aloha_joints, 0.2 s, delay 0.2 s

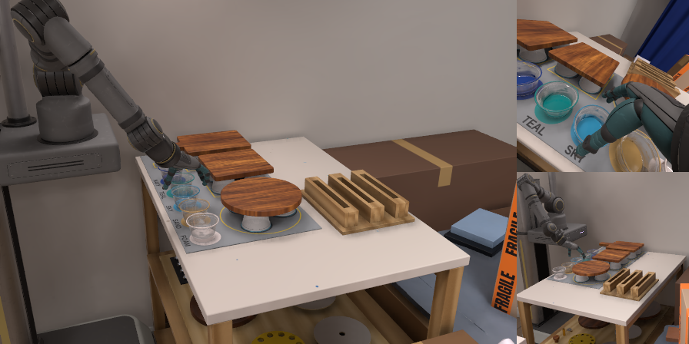R joints 102 47 44 128 30 22 -91, 321 -170 68, -2 38 -93, 100 4 0, 81, tips 13 -11 103, 20 89 104, 6 90 105. Torso joints 589. Base. Camera 58 -1397 616, 32 86 -38, 94 -35 0
[1.783, 0.828, 0.771, 2.230, 0.524, 0.392, -1.588, 1.00, 0.013, -0.011, 0.103, 0.020, 0.089, 0.104, 0.006, 0.090, 0.105, 0.589, 0.000, 0.000, 0.000]

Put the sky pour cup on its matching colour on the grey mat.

[2.088, 0.384, 1.018, 2.352, 0.649, 0.724, -1.537, 1.00, 0.013, -0.011, 0.103, 0.020, 0.090, 0.104, 0.005, 0.090, 0.105, 0.589, 0.000, 0.000, 0.000]
